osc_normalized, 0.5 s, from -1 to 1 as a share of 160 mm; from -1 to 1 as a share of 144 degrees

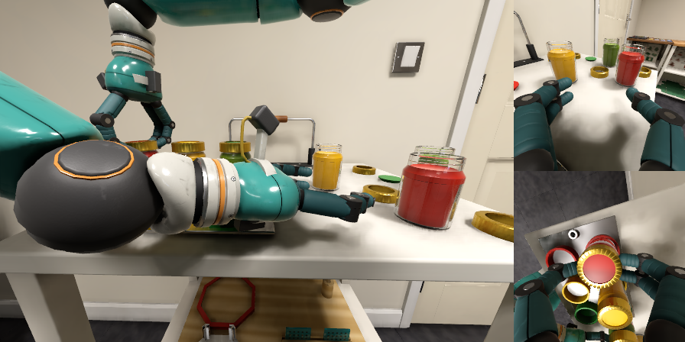R 554 76 888, 0 9 -100, 84 -54 -5, 48, tips 0 -34 135, 12 32 132, -12 31 130. L 362 -193 846, 20 -97 -16, -98 -20 -1, 78, tips 0 48 145, 12 -47 147, -12 -47 147. Base. Camera 180 -30 928, 92 -31 -25, -32 -95 0

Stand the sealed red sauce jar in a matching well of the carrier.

[0.003, 0.004, -0.007, 0.000, 0.000, 0.000, 0.21, 0.000, -0.206, 0.116, 0.000, 0.148, 0.081, 0.000, 0.136, 0.050, 0.000, 0.000, 0.000, 0.000, 0.000, 0.000, -0.25, 0.000, 0.000, 0.000, 0.000, 0.000, 0.000, 0.000, 0.000, 0.000, 0.000, 0.000, 0.000]
